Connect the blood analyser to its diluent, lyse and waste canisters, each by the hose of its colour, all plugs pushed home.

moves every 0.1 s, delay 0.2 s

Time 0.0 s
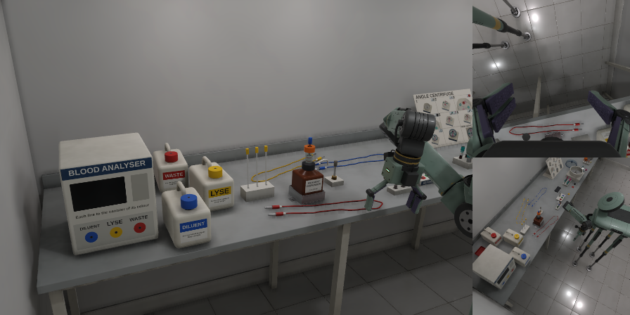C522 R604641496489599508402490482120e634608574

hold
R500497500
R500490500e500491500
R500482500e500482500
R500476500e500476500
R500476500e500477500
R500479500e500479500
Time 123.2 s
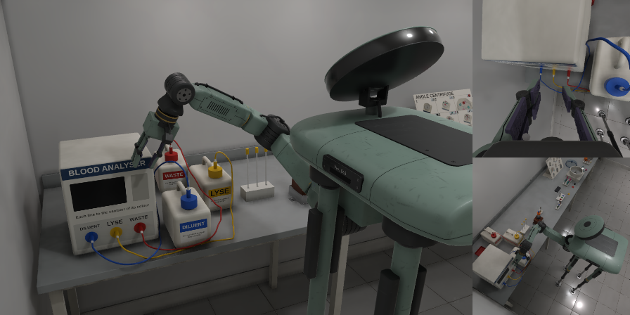C522 R438616530448585507579544544040e535609568

R565481505503501508500e553506517
R567483504504502507500
R566485502504502506500
R568486501504503504500e554499503
R565490499503503501500e559492497
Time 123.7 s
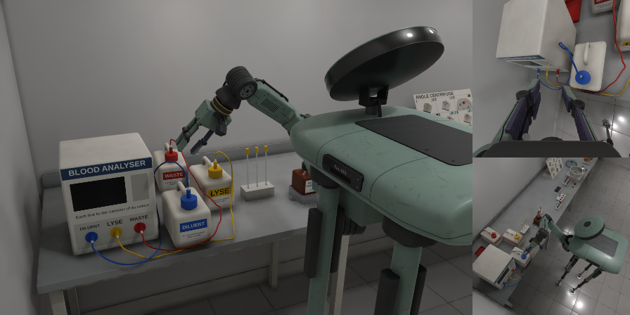C522 R472606532435575514572553545040e563612577

R561494496503503499500e553491493
R550500492501502496500e545491491
R536507487498500493500e531491491
R516513483494498490500e508491495
R494520481492497488500
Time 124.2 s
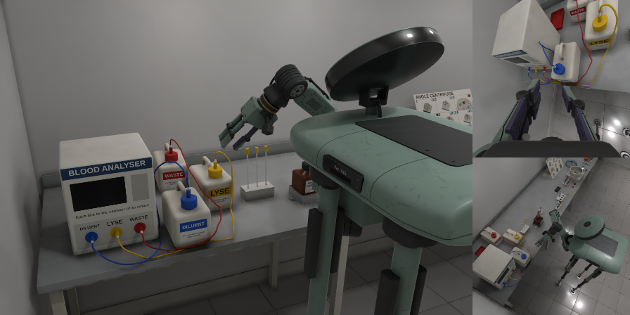C522 R500605529438576519575550544040e587609574

R473525480491496487500
R457529478491496488500e450495503
R448530478493497491500e444496501
R442531478495497495500
R442529481497498498500e444505497
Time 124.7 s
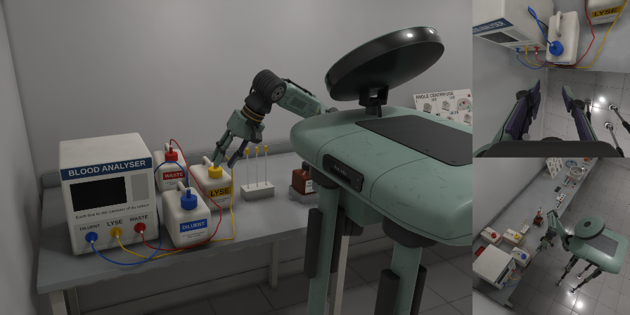C522 R486618518454589504581540542040e569605574

R441528481498499500500e440513496
R439528482
R438528482499500501500e447511488
R438527482e447513485
R438527483e451513483
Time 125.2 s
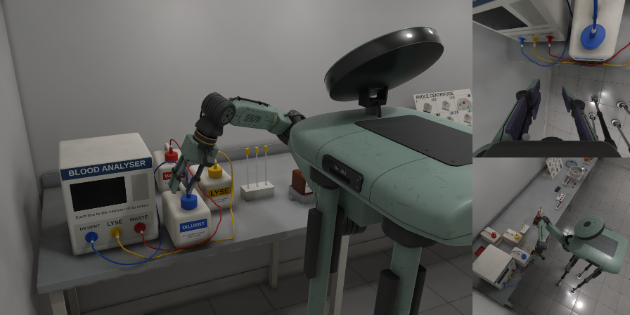C522 R456633508457590501582539542040e541608570

R437527483e453510479
R438526483e455510476
R437525482e456512473
R437526482e457514470
R442524482e461514469
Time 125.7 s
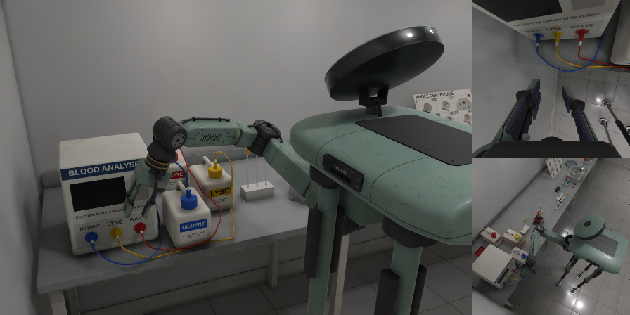C522 R425646499457590500582539542040e516613558

R448521483e465514469
R460514484499499502500e474511474
R472509484499499503500
R483504487
hold
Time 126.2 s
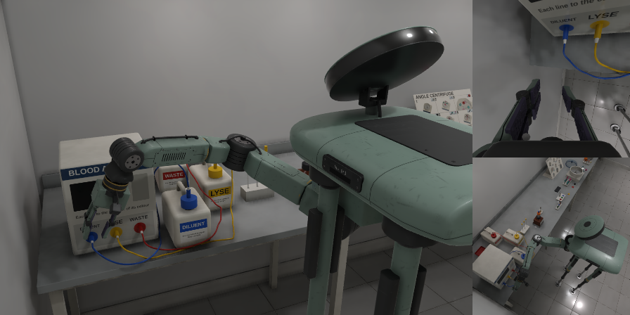C522 R402656490456590499581540543040e500619543

hold
hold
hold
hold
hold
R499499501
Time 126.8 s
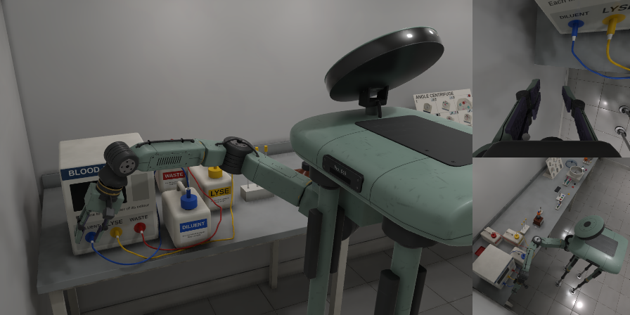C522 R400656489455589499580541543040e499619542

hold
hold
hold
hold
hold
hold
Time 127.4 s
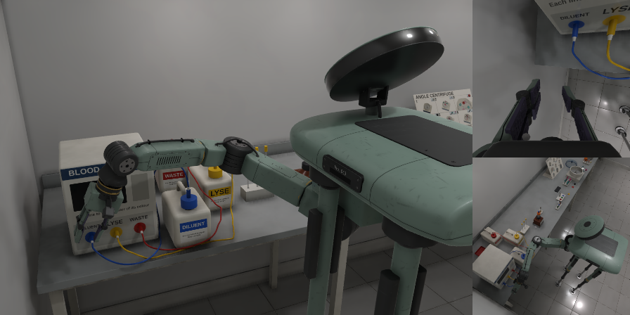C522 R400656489455589499580542543040e499619542

hold
hold
hold
hold
hold
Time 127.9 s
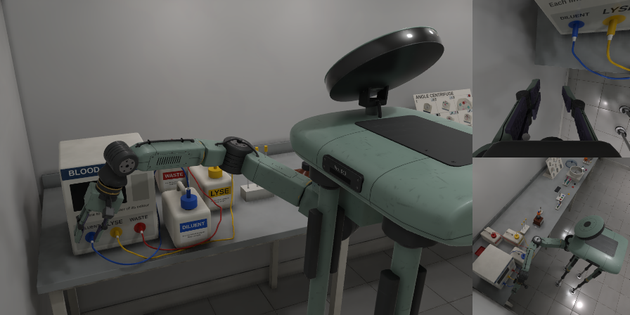C522 R400656489455589499580542543040e499619542

done
